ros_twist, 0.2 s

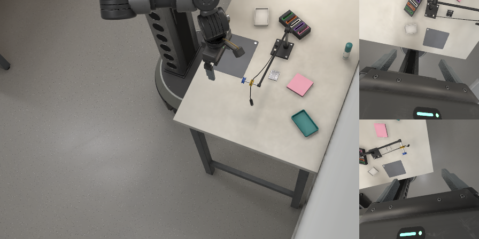R 397 -430 431, 0 0 -100, 0 -100 0, 110. L 316 -23 397, 0 0 -100, 0 -100 0, 110. Camera 805 -1070 1712, -31 29 -91, 88 44 -16

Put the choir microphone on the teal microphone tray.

right_twist: {linear: {x: 0.008, y: -0.016, z: -0.065}, angular: {x: 0.17, y: -0.22, z: 0.26}}
right_gripper: {position: 0.110}
left_twist: {linear: {x: 0.000, y: 0.000, z: 0.000}, angular: {x: 0.00, y: 0.00, z: 0.00}}
left_gripper: {position: 0.110}
